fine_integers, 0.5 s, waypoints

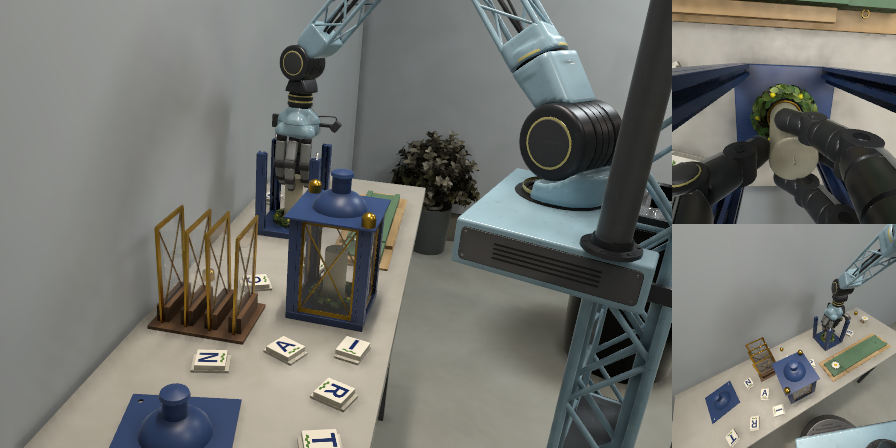R 696 -100 129, -2 6 -100, -31 95 7, 37, tips 0 -23 174, 30 0 176, 0 37 178, -30 1 176. Camera -131 1209 651, 44 -81 -38, -87 -50 7
69594,-10011,12939,5002,-30878,-1050,3711,0,-2349,17442,3034,15,17607,0,3692,17835,-3034,127,17581

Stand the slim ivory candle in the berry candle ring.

69643,-10006,11945,5005,-30885,-1052,2218,0,-265,16562,3034,-14,17587,0,594,16834,-3034,170,17591
